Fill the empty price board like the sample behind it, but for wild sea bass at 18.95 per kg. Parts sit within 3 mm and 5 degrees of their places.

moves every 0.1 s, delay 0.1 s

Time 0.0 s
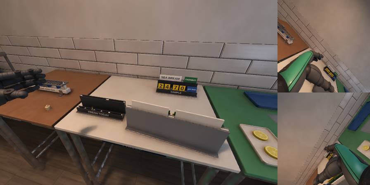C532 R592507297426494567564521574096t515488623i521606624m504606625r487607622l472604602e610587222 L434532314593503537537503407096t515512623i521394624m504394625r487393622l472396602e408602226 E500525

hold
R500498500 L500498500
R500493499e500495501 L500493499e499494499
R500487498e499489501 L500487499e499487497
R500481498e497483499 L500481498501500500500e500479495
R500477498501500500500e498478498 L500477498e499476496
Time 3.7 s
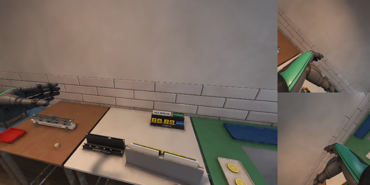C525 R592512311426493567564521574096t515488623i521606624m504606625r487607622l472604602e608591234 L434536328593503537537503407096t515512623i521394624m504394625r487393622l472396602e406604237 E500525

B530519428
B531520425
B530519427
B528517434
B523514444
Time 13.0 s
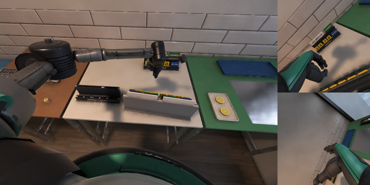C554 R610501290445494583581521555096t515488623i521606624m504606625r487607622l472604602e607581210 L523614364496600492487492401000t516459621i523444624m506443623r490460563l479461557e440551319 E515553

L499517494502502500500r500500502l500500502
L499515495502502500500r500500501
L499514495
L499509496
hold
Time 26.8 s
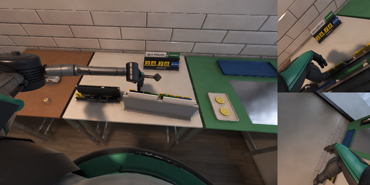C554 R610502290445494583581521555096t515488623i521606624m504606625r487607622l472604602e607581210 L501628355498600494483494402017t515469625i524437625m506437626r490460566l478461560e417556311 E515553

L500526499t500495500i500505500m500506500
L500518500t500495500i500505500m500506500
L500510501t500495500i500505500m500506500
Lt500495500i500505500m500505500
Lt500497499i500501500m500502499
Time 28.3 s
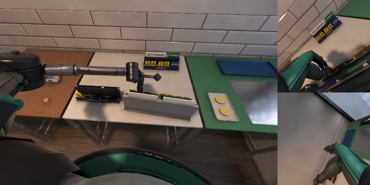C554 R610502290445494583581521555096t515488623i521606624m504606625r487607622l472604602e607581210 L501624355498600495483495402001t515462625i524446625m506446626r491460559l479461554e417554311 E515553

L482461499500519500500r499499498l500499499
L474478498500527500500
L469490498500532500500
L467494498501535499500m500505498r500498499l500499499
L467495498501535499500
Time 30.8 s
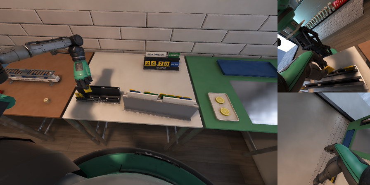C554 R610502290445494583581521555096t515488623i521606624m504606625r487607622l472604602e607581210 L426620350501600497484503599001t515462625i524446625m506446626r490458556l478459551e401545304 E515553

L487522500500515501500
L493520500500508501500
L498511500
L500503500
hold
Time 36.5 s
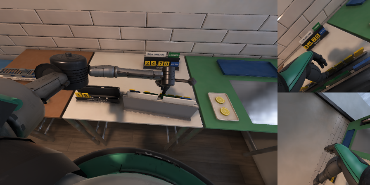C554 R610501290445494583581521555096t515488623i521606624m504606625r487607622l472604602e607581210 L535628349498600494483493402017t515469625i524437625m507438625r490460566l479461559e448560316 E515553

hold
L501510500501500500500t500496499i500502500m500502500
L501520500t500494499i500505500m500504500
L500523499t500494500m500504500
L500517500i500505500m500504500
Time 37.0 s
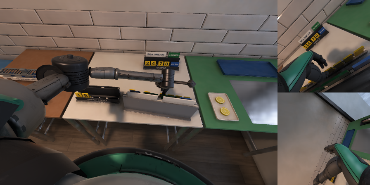C554 R610501290445494583581521555096t515488623i521606624m504606625r487607622l472604602e607581210 L535632349498600495482494402012t515466624i524439625m507439625r490460566l479461559e449562316 E515553

L500509500t500497500i500505500m500504500
L500503500500500499500t500495500i500505500m500505500
Li500505500m500505500
Lt500499500i500501500m499500500
Lt500494498i499503499m499501499r500500499
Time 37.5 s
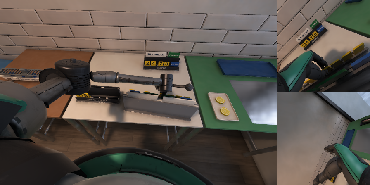C554 R610501290445494583581521555096t515488623i521606624m504606625r487607622l472604602e607581210 L535636349499600495482495402002t515462625i524445626m507445626r490460566l479461559e449564315 E515553

Lt501490496i498504498m499503498r500500497l501500497
Lm500504498
L500493500t501490497i499506498m500505498r500500497
L500479500r500500497l501500498e497488505
L495464500501504500500l500500498
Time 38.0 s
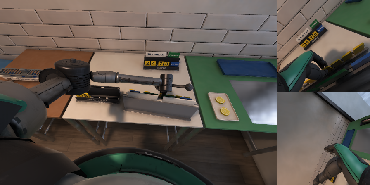C554 R610501290445494583581521555096t515488623i521606624m504606625r487607622l472604602e607581210 L535636349499600495482494402001t515461624i524445626m506445625r490460563l479461556e449564315 E515553

L488455500501511500500r500500497l500500498
L477458500500519500500r500500497l500500498
L469467499500526500500
L462474499500532500500r499499498l500499498e444475496
L459477500501534499500
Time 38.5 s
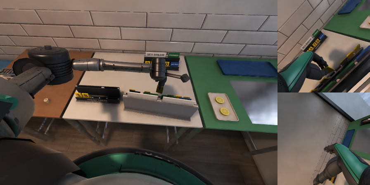C554 R610502290445494583581521555096t515488623i521606624m504606625r487607622l472604602e607581210 L527618349498600496460496408001t515461625i524446626m506445625r491460559l479461553e434554317 E515553

L459478500500535499500
L459481499500536500500r500499499l500499499
L459483500500536500500
L458488501500535499500
L458492501500535499500r500498499l500499499
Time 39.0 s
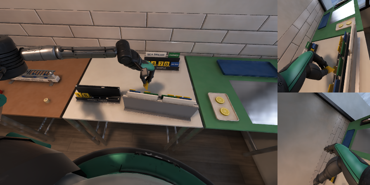C554 R610502290445494583581521555096t515488623i521606624m504606625r487607622l472604602e607581210 L507607348497600499415497448001t515461625i524446626m506445625r490459557l478459552e409543310 E515553

L459497501500535499500
L459500501499535499500
L459501501499535499500
L459501500499536499500
L459501500499536499500
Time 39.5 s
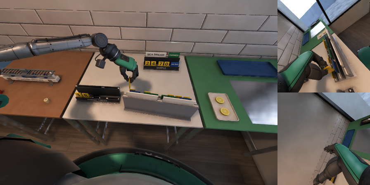C554 R610502290445494583581521555096t515488623i521606624m504606625r487607622l472604602e607581210 L486605349499600500400499506001t515461625i524446626m506445625r490457556l478458551e398542303 E515553

L459503500499536500500e503499503
L459505501499536500500
L459508501499535500500
L459512500498535500500
L459517500498536501500
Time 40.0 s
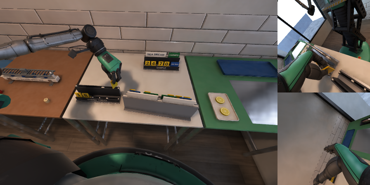C554 R610501290445494583581521555096t515488623i521606624m504606625r487607622l472604602e607581210 L466607349501600500422501563001t515461625i524446626m506445625r490457556l478458551e399542303 E515553

L459521500499536501500
L459524500499536501500
L459525500499535501500e510504507
L461524500498533502500e509502505
L465521501499530502500
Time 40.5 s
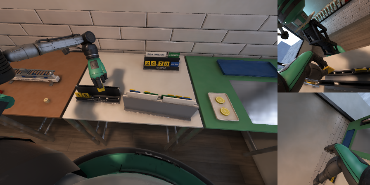C554 R610501290445494583581521555096t515488623i521606624m504606625r487607622l472604602e607581210 L446617349501600498473503596001t515461625i524446626m506445625r490457556l478458551e404545306 E515553

L474521500499523501500
L483525500500514501500
L491522499500507501500
L497512500500503501500
hold
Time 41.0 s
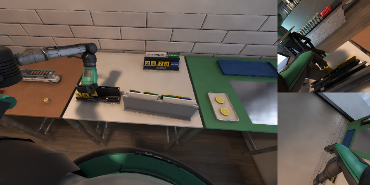C554 R610502290445494583581521555096t515488623i521606624m504606625r487607622l472604602e607581210 L434628349500600496507504600001t515461625i524446626m506445625r490457556l478458551e407548308 E515553

hold
hold
hold
L500501499501498500500
L501503499502497500500
L502503499502497500500
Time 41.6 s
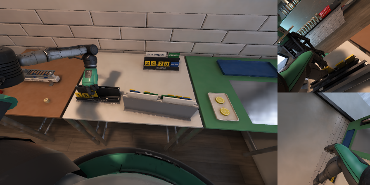C554 R610502290445494583581521555096t515488623i521606624m504606625r487607622l472604602e607581210 L434629349499600497507503600001t515461625i524446626m506445625r490457556l478458551e407549308 E515553

L502503499502497500500
L501506499
L500509499
L500511500
L500512500
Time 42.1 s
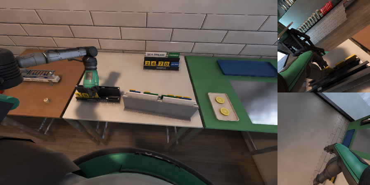C554 R610502290445494583581521555096t515488623i521606624m504606625r487607622l472604602e607581210 L434632348499600499503501600001t515461625i524446626m506445625r490457556l478458551e406550307 E515553

L500512500
L500509500
L500505500
hold
hold
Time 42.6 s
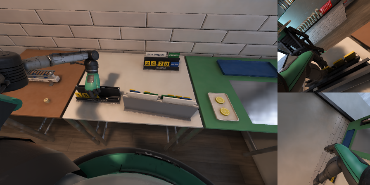C554 R610502290445494583581521555096t515488623i521606624m504606625r487607622l472604602e607581210 L434637348499600499503501600001t515461625i524446626m506445625r490457556l478458551e408552308 E515553

L500501500
Lt501495499i499503499m500502499
L500500500t500501500i500501500m500501500
L500499499i500499500m500499500
L500497499t500501500i500498500m500498500
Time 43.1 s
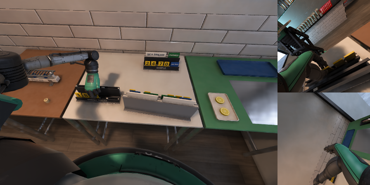C554 R610502290445494583581521555096t515488623i521606624m504606625r487607622l472604602e607581210 L434637348499600499503501600003t515463625i524446626m506445625r490457556l478458551e408552308 E515553

L501489499500499500500t500501500i500497500m500497500
L503476499500498500500t500502500i500497500m500497500
L511469499500493500500t500506500i500492500m500493500r500500503l500501503e492486499
L525468499500484500500i500494500m500495500r500501504
L538471498500476500500r500503505l501502506
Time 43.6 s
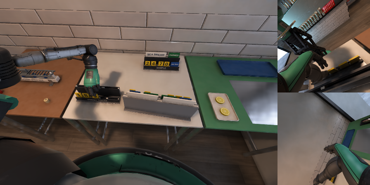C554 R610502290445494583581521555096t515488623i521606624m504606625r487607622l472604602e607581210 L437627348499600500496500600013t515467625i524440626m506439625r490457558l478459552e405548307 E515553

L547474498500470500500r500502505l500501503
L551476498501467499500r500500504l500500503
L552476498501467499500r500499503l500500502
L552477498500467499500r500500502e497493499
L552480498500466499500r500500502
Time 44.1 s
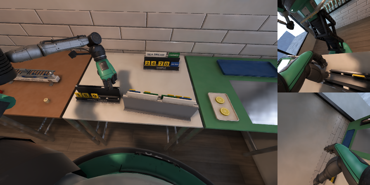C554 R610502290445494583581521555096t515488623i521606624m504606625r487607622l472604602e607581210 L461614347498600500446499584017t515469625i524437626m506437625r490459564l478460557e404546306 E515553

L553484498501466499500r500501501l501500501
L553488498501466499500r500501501
L553492498501466499500
L553495498500466499500l500501501
L554497498500466500500e510495508
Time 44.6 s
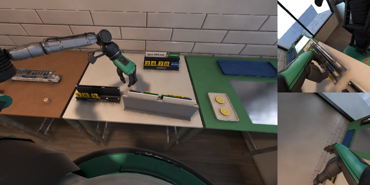C554 R610501290445494583581521555096t515488623i521606624m504606625r487607622l472604602e607581210 L488608346497600500408498540017t515469625i524437626m506437625r490460566l479460559e404544307 E515553

L554498498501466500500
L554498498501466500500
L554499498501466499500
L554500498501466500500
L553503497501467500500
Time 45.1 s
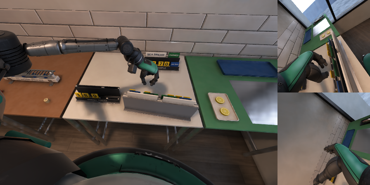C554 R610502290445494583581521555096t515488623i521606624m504606625r487607622l472604602e607581210 L514607345496600498402496481017t515469625i524437626m506437625r490460566l479461559e413542313 E515553

L554506498501467500500
L554510499501466500500
L554515498501465500500
L554519498501466500500e565518503
L554521498501466500500e571517497
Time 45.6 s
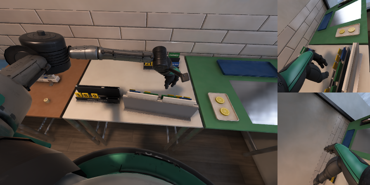C554 R610502290445494583581521555096t515488623i521606624m504606625r487607622l472604602e607581210 L541612344497600496429495430017t515469625i524437626m506437625r490460566l479461559e438547320 E515553

L553521499501466501500e575516489
L549520499501469501500
L543517499501473500500e565518475
L532519498501479500500e551520472
L519524498501486501500
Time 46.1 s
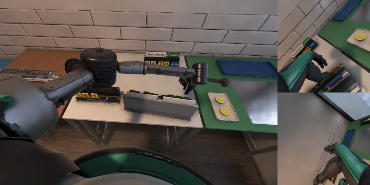C554 R610502290445494583581521555096t515488623i521606624m504606625r487607622l472604602e607581210 L565621343499600494474494404017t515469625i524437626m506437625r490460566l479461559e472555314 E515553

L508521499501493501500
L502512500
hold
hold
hold
hold
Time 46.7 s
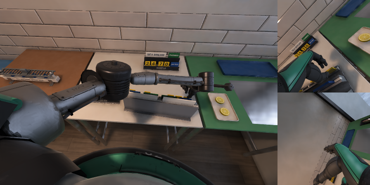C554 R610502290445494583581521555096t515488623i521606624m504606625r487607622l472604602e607581210 L569628343498600495482495402017t515469625i524437626m506437625r490460566l479461559e482560307 E515553

L501511501t500493500i499507500m500505500
L502521502
L501524501t500493499i500508499m500506499
L500518500t500493499i500508499m500506500
L500510500t500494500m500505500
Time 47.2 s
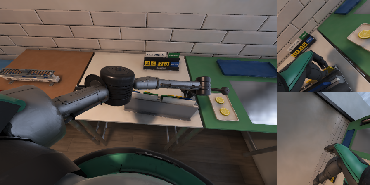C554 R610502290445494583581521555096t515488623i521606624m504606625r487607622l472604602e607581210 L569636343498600495482495402004t515463625i524445626m506443625r490460566l479461559e484562304 E515553

Lt500500499i499501499m500505500
Lt501495498i499503499m500501499
Lt502490496i499505498m500502498r500499498l500500498
Lt502488496r500500497l501500497
Lm500503498r500500497
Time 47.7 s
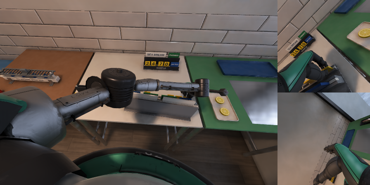C554 R610502290445494583581521555096t515488623i521606624m504606625r487607622l472604602e607581210 L569637343498600495482495402001t515462625i524447626m507446625r490460565l478461558e485563303 E515553

Lt501490497r500500497l501499497
L500492500i498506498r500500497
L500479500m499503499r500500497l500500498
L500462500r500500497l500500498
L499450499e490479517
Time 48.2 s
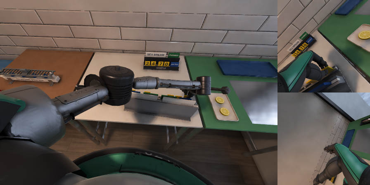C554 R610502290445494583581521555096t515488623i521606624m504606625r487607622l472604602e607581210 L569632343498600495482495402001t515462624i524447626m506445625r491460560l479460554e484562304 E515553

L494445500500504500500i499505498r500499497l500499498e483476521
L486446500500510500500e471479523
L474456501500518500500e455483525
L462469502500526500500m500504498r499499499l500499499
L453479502500532500500
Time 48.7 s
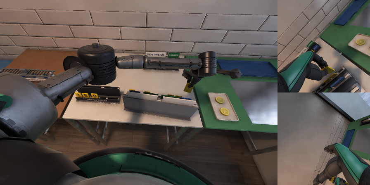C554 R610502290445494583581521555096t515488623i521606624m504606625r487607622l472604602e607581210 L562607343498600496466496406001t514462624i524447626m506445625r491459557l479459552e471552315 E515553

L449482502500535500500
L449483502501536499500r500498499
L449485502501536499500e433487498
L450488502500536499500
L449492502500536500500
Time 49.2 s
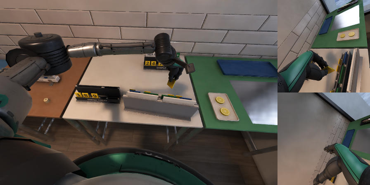C554 R610502290445494583581521555096t515488623i521606624m504606625r487607622l472604602e607581210 L538599344498600499418498442001t514462624i524447626m506445625r490457556l478459551e437548320 E515553

L449498502499535500500
L449502503499535499500
L449505503499536499500
L449506503499536499500
L449506503499536499500
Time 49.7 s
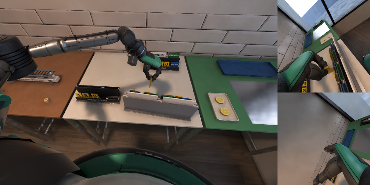C554 R610502290445494583581521555096t515488623i521606624m504606625r487607622l472604602e607581210 L512599345498600500400498500001t514462624i524447626m506445625r490457556l478459551e415546313 E515553

L449506503499535499500
L449508503499535500500
L449511503499536500500e497501498
L450514503499536500500e499501499
L449518503499536500500e502502501
